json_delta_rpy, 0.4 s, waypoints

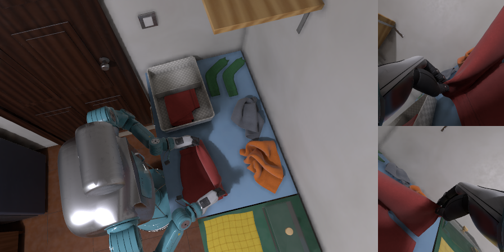R 448 -177 932, 59 12 -80, 78 16 60, 0, tips 15 44 122, 21 56 125, 4 55 125. L 430 100 892, 60 -2 -80, -80 3 -60, 1, tips 16 -35 125, 22 -50 126, 9 -51 126. Base. Camera 358 -256 2044, 5 37 -93, 95 -32 -7

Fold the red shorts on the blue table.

{"right": {"position": {"x": -46.9, "y": -5.7, "z": -17.8}, "rotation": {"roll": 0.6, "pitch": -2.7, "yaw": 0.8}, "thumb": {"thumb_x": 4.6, "thumb_y": 25.3, "thumb_z": -13.1}, "index": {"index_x": -1.7, "index_y": -21.1, "index_z": -10.1}, "middle": {"middle_x": 1.0, "middle_y": -11.2, "middle_z": -5.6}}, "left": {"position": {"x": -29.4, "y": -2.9, "z": -12.5}, "rotation": {"roll": 0.0, "pitch": -3.2, "yaw": -2.2}, "grip": 0.00, "thumb": {"thumb_x": 3.0, "thumb_y": -34.2, "thumb_z": -15.9}, "index": {"index_x": -3.3, "index_y": 23.0, "index_z": -11.8}, "middle": {"middle_x": -3.4, "middle_y": 12.0, "middle_z": -6.9}}, "base": {"forward": -0.1, "left": 0.0, "turn_left": 0.0}}
